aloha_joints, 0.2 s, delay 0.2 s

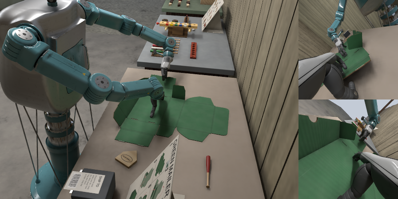R joints 64 -3 -80 50 83 -46 -44, 490 121 -4, 2 3 -100, 8 100 3, 96, tips 15 -37 105, 21 129 107, 4 130 108. L joints 60 52 -70 45 134 -77 -111, 479 386 25, 3 -22 -97, -10 97 -22, 29, tips 16 -16 107, 16 -77 107, 6 -43 74. Torso joints 305. Base. Camera 685 -1021 777, -17 83 -53, 98 22 3
[1.039, 0.914, -1.229, 0.786, 2.330, -1.352, -1.929, 0.30, 0.016, -0.016, 0.107, 0.016, -0.077, 0.107, 0.006, -0.043, 0.074, 1.117, -0.060, -1.402, 0.878, 1.441, -0.794, -0.764, 1.00, 0.015, -0.037, 0.105, 0.021, 0.129, 0.107, 0.004, 0.130, 0.108, 0.305, 0.000, 0.000, 0.000]

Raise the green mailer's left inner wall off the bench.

[0.993, 0.936, -1.186, 0.937, 2.348, -1.286, -1.858, 0.29, 0.015, -0.016, 0.106, 0.016, -0.077, 0.107, 0.006, -0.043, 0.075, 1.100, -0.091, -1.408, 0.806, 1.451, -0.800, -0.806, 1.00, 0.016, -0.030, 0.110, 0.021, 0.129, 0.107, 0.005, 0.121, 0.114, 0.304, 0.000, 0.000, 0.000]
